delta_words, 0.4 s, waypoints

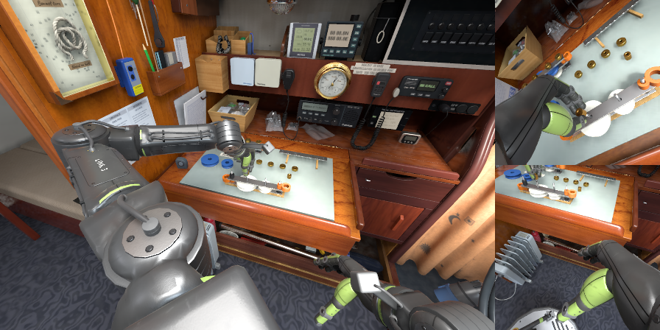R 155 466 165, -51 86 5, 29 12 95, 96, tips 15 -12 123, 21 106 124, 4 106 125, -13 107 122, -28 104 102. L -2 448 528, 0 100 0, -30 0 -95, 7, tips 15 -37 124, 24 -59 125, 6 -58 125, -10 -43 56, -22 -42 51. Base. Head 59 38. Camera 530, 0 62 78, 100 0 0

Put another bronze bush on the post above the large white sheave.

R right 0 tipaway 0 L down 10 tipaway 0 close 7t499491497i499505498m500504498r500500500l501500501 B500500500
